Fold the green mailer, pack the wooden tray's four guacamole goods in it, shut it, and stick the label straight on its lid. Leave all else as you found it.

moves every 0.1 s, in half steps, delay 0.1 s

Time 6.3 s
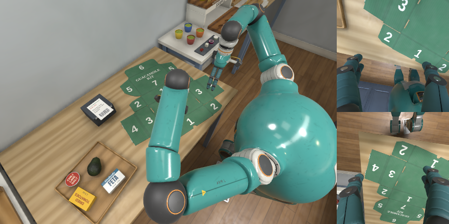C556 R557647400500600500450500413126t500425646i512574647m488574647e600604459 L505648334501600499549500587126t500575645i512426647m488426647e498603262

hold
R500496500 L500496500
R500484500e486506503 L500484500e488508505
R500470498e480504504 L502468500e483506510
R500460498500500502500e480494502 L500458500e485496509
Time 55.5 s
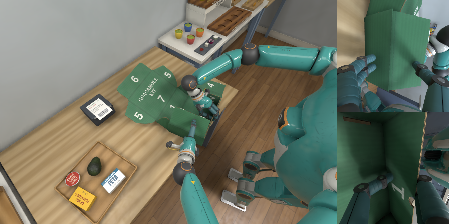C556 R552681361554579472571439465000t500493641i512510644m488510644e588623408 L522668334518553583524416548080t500552645i512455646m488455646e534605223

L501542510490500505500t500486500i500508500m500508500
L502528502t500488500i500506500m500507500
Lt500492500i500502500m500504500
hold
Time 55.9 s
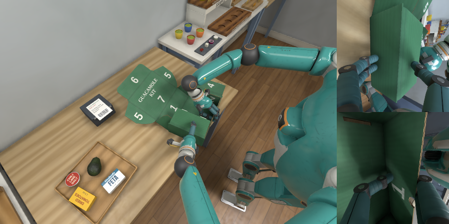C556 R553681361554579472571439465000t500493641i512510644m488510644e588623408 L522673335517557581526419552072t500549645i512461647m488458646e533605225

hold
Lt500496500i500498500m500501501
Li500497500m500500501e502514496
Lt500497500i500497500m500499501e505526489
Lt500498500i500497500e507534487
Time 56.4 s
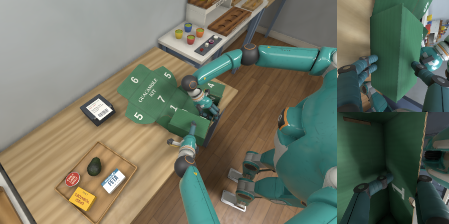C556 R553681361554579472571439465000t500493641i512510644m488510644e588623408 L522673335517557580526419552075t500550645i512458646m488456646e533608224

R506510499 L502504502e509536487
Le511538487
Lt500497501e511540489
Lt500496501i500501500m500502500e511542489
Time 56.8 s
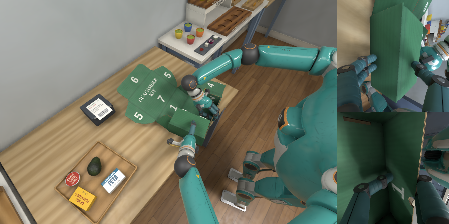C556 R553681361554579472571439465000t500493641i512510644m488510644e588623408 L522673335517557580526419552076t500550645i512457646m488456647e535615222

Lt500495501m500503500e513544489
Lt500494500i500502500m500504500e513544491
L500504500e515546493
L500504500500498500500t500495500e512532495
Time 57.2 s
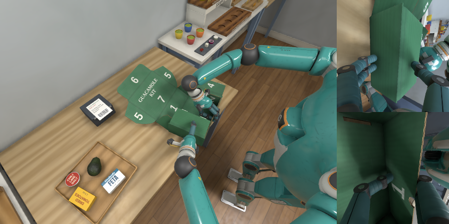C556 R553681361554579472571439465000t500493641i512510644m488510644e588623408 L523673335517557580526419552075t500549645i512458646m488456647e538624220

Lt500496500m500503500
Lt500497500i500499500m500502500
Lt500498500
Lm500501500
Rt500508496i500493498m500493497 Li500499500
Rt500504499i500497500m500496499
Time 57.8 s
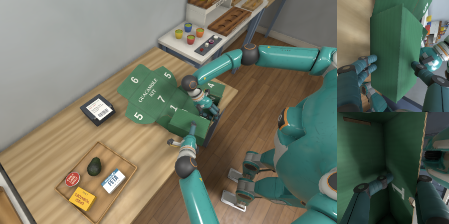C556 R553681361554579472571439465000t500493641i512510644m488510644e588623408 L523673335517557581526419552075t500549645i512458646m488456647e538626220

R506508499504500502500t500502499i500499500m500498499 Lm500502500
R510498497510500517500t500501500i500499500m500499500
R512490497517500531500t500499500i500500499m500501500 Lt500497500
R512482499519498536500t500499500i500502500m500502500
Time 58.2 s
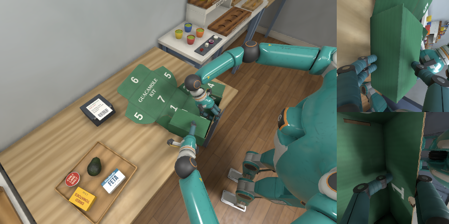C556 R554680361543587478578451461003t500491642i512511644m488511644e591619413 L523674335517557581526418552076t500550645i512457646m488456646e538626220

R508474499517498537500t500498500i500503500m500503500 Lm500501500
R508462499518498539500t500495500i500506500m500506500
R508450501518494541500t500485502i500513501m500513501
R507426505518490544500t500485503i500513502m500513502
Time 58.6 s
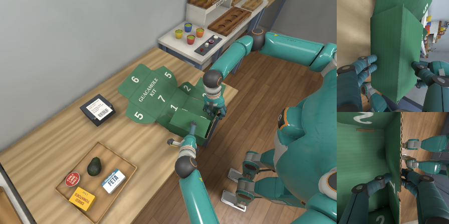C556 R555671361516598492589482458015t500485643i512517644m488517644e595609421 L523674335517556581526418552076t500550645i512457646m488456646e538626220

R505416512518480544500t500494503i500504502m500505502
R504432524522456542500t500499501i500500501
R501456536526436538500t500501501
R496476545531424529500 Lt500497500i500499500
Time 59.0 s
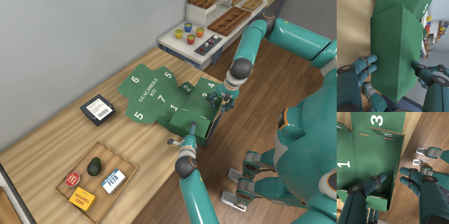C556 R555657366483598508598518487028t500477645i512522646m488522646e601597427 L523674335517556581526418552076t500550645i512457646m488456646e538626220

R494490547536422523500
R494494547540424518500e530476523
R494494547544424516500e532476523
R494494547547426514500e532482521
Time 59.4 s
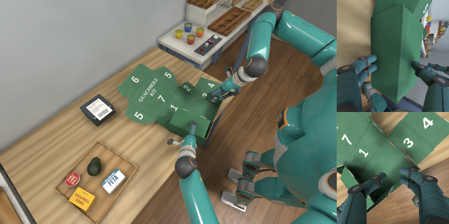C556 R553654377460589520583526550028t500477646i512522646m488522646e608592432 L523674335517556581526418552076t500550645i512457646m488457646e538626220

R493498549551432511500e530484519
R481502554553438507500e528486517
R465510558545448504500e525496514
R447520555524470498500
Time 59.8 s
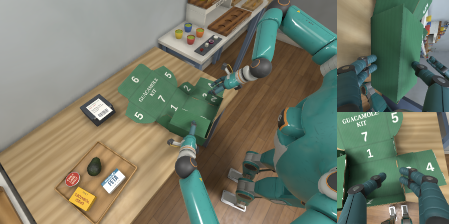C556 R549654389443577528549504587028t500477646i512522646m488522646e614589436 L523674335517556581526418552076t500550645i512457646m488457646e538626220

R436528550505490493500
R438526542499498492500
R453522531497500494500
R475512516
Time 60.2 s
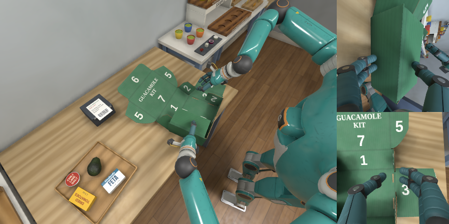C556 R536660398445579527544500590028t500477646i512522646m488522646e614592437 L523674335517556581526418552076t500550645i512457646m488457646e538626220

hold
R500498500500500500500
hold
hold
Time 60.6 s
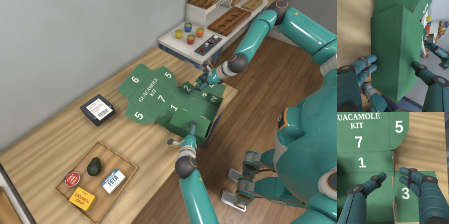C556 R536660399446579527545500590028t500477646i512522646m488522646e614593437 L523674335517557581526418552076t500550645i512457646m488457646e538626220

R495512507498502498500
R487522511498502496500
R483530512
R481532512500500498500
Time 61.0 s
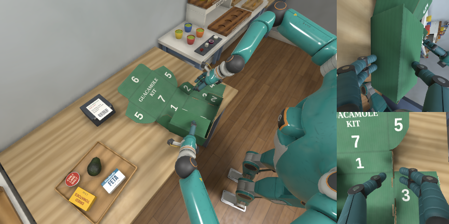C556 R533664401447581527545500589028t500477646i512522646m488522646e613595437 L523674335517557581526418552076t500550645i512457646m488457646e538626220

R479532512e489512495
R481526508t500505500i500497501m500496501
R490516505i500496501
R498506502t500505500i500496500m500495500
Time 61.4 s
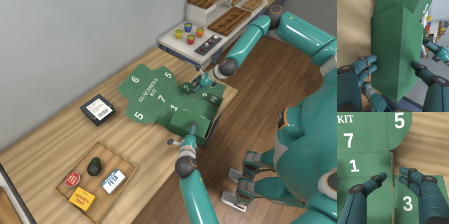C556 R530669403448581527545500589024t500479646i512521647m488520647e611597436 L523674335517557581526418552076t500550645i512457646m488457646e538626220

Rt500505500i500494500m500494500
Rt500505500i500494500m500494500
Rt500505500i500495500m500494500
Rt500505500i500494500m500494500
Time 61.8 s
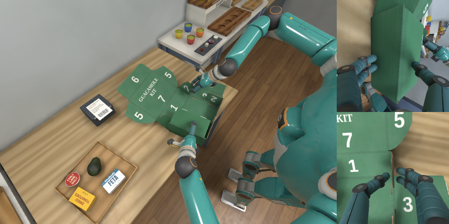C556 R530669403448581527545500589011t500486646i512514647m488513647e611597436 L523674335517557581526418552076t500550645i512457646m488457646e538626220

Rt500505500i500494500m500494500
Rt500505500i500494500m500494500
Rt500505500i500494500m500494500
R500502498500500502500t500504498i500496498m500496498
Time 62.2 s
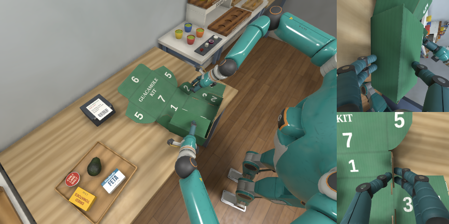C556 R530669403448581527545500589000t500491646i512508647m488508648e611597436 L523674335517556581526418552076t500550645i512457646m488457646e538626220

R509506491508500517500t500513493i500490495m500489494
R520512482515500531500t500521487i500484491m500483490
R528516479513500529500t500523486i500483491m500482490
R528520479508500517500m500482491
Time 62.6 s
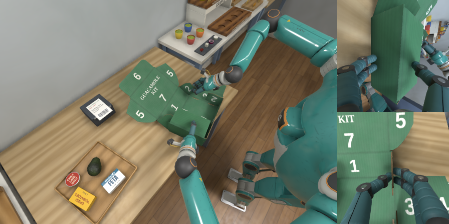C556 R533671400435569533545500589000t500492645i512507646m488507646e612603437 L523674335517557581526418552076t500550645i512457646m488457646e538626220

R529522483498500500500
R527526485491502485500
R525532490485502471500i500484493m500481490
R521536490481502464500e496484496
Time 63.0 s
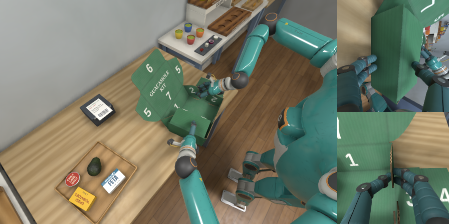C556 R538674398438572532546501589000t500493645i512506645m488507647e612605437 L523674335517557581526418552076t500550645i512457646m488457646e538626220

R518536494480502462500
R512532495483500463500
R506524497488500475500
hold
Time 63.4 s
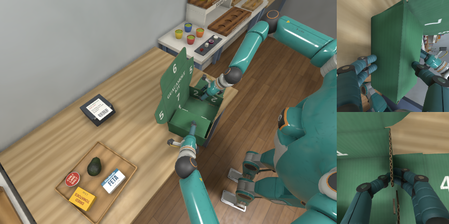C556 R541679396457588522548501588000t500493644i512507645m488507647e611602436 L523674335517557581526418552076t500550645i512457646m488457646e538626220

hold
hold
R502508500 L494508505497496506500t500492500i500503500m500503500
L489514511495490513500
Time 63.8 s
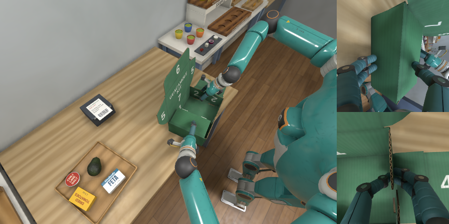C556 R541680396458588521548502588000t500493644i512507645m488507647e611602436 L522674336515558580527419553076t500550645i512457646m488457646e538625220

Rt500521488i500485494m500480489 L483512514494488517500t500491500i500505500m500505500
L483510514492486517500m500506500
L483510514490486519500t500494500i500504500m500507500
L483508514490488519500
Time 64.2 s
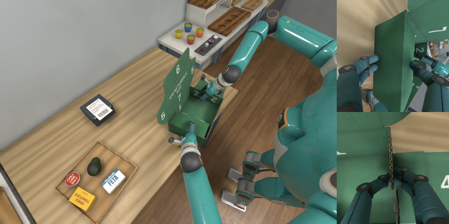C556 R541680396458588521548501588000t500493644i512507645m488507647e611602436 L519677338499563577532427560068t500545645i512462647m488459646e535621223

L481508514490488519500
L481510514490488519500t500493500i500503500m500507500
L481510514486490521500
L481510514482490524500
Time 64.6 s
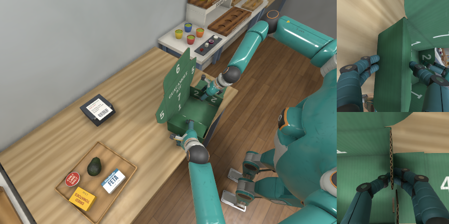C556 R541680396458588521548501588000t500493644i512507645m488507647e611602436 L515678340484568571538437568062t500542645i512464647m488462646e534623226

L481508514477490528500
L481508514469490533500t500493500i500503500m500506500
L483504514452490543500t500493500i500504500e468506585
L485500513436490550500t500492499i500505499m500505499
